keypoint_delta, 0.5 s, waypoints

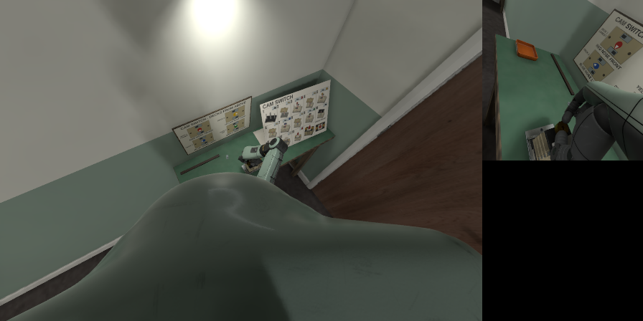R 46 892 434, -3 100 2, -96 -3 29, 8, tips 23 37 128, 24 74 131, 8 54 76, -13 52 67. Camera 965, 0 89 45, 100 0 0

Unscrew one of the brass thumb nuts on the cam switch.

R499501501495500503508501489t500505499i501493497m500499501r500500500
